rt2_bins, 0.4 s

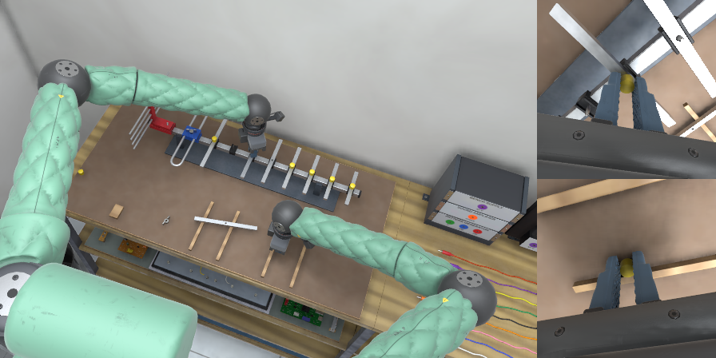R 642 -13 28, 0 1 -100, -98 -18 0, 15. L 835 208 131, 0 0 -100, -70 -71 0, 15. Camera 48 -202 1455, 47 20 -86, 50 -86 7

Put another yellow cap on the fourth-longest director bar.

0 128 128 128 128 128 128 255 128 128 128 128 128 128 193
